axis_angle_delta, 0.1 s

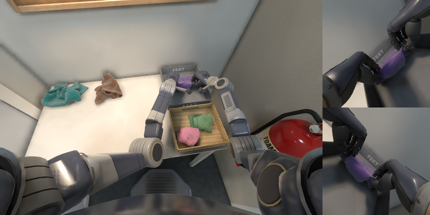R 685 -215 876, 35 17 -92, 83 39 39, 3, tips 19 37 124, 22 57 126, 4 53 126, -12 47 122, -28 49 109. L 673 -91 880, 38 -10 -92, -89 23 -39, 2, tips 14 -37 124, 22 -53 126, 4 -53 126, -13 -47 122, -28 -49 110. Base. Head 0 58. Camera 103 -2 1507, 53 0 -85, 0 -100 0

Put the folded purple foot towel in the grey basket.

right position: -0.9 -0.2 -0.7; rotation: -0.41 0.89 0.22 2.3; gripper: 0.0; thumb: -0.2 1.6 -0.6; index: -0.1 -1.3 -0.5; middle: 0.0 -0.5 -0.2; ring: 0.0 0.0 0.0
left position: -0.9 0.0 -0.8; rotation: 0.26 0.94 -0.23 2.2; gripper: 0.0; thumb: 0.3 -1.8 -0.6; index: -0.2 1.2 -0.5; middle: 0.0 0.7 -0.4; ring: 0.0 -0.1 0.0
base: 0.0 0.0 0.0
